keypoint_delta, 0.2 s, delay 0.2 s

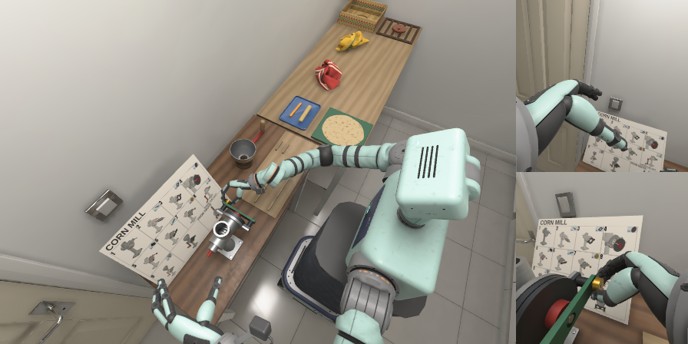R -116 812 352, -47 64 -61, -84 -11 53, 17, tips 8 23 104, 19 52 104, 6 53 104. L -123 468 43, -20 50 84, 97 22 10, 81, tips 13 10 103, 18 -89 104, 3 -89 105. Base. Camera 982, 0 86 51, 100 0 0

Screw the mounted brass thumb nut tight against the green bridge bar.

R495497507501496498527504482t515545469i498470484m498484492 L502499500500500501500500501 B500500500
